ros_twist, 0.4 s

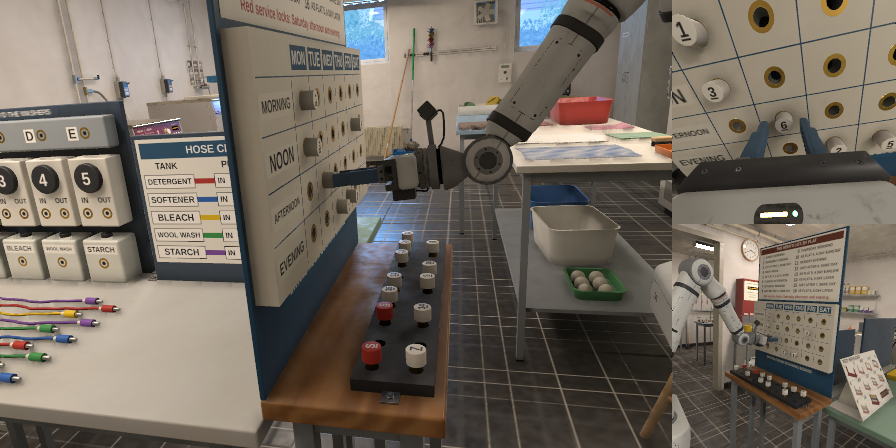R 677 190 1095, 98 15 -9, 14 -98 -10, 44. Camera 400 917 1249, 36 -89 -28, -93 -36 -7

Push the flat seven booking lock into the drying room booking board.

twist: {linear: {x: -0.097, y: 0.040, z: -0.024}, angular: {x: 0.12, y: 0.68, z: 0.20}}
gripper: {position: 0.044}
